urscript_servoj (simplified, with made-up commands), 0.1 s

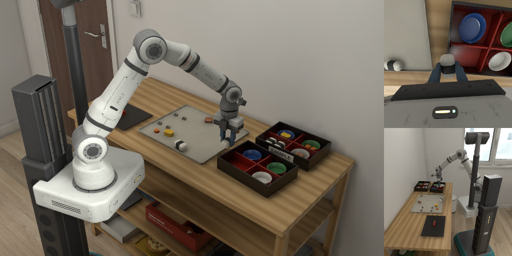R joints -44 30 101 0 49 -34, 446 373 112, 0 0 -100, 98 -22 0, 33. Torso joints 516. Base. Camera 911 -1049 1073, -34 78 -52, 92 40 0
servoj([-0.7675, 0.5302, 1.7657, 0.0043, 0.8486, -0.5856])
rq_move(179)
set_torso([0.516])
set_base([0.000, 0.000, 0.0000])

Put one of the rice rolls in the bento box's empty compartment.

servoj([-0.7150, 0.5749, 1.7249, -0.0088, 0.8438, -0.4856])
rq_move(182)
set_base([0.000, 0.000, -0.0004])
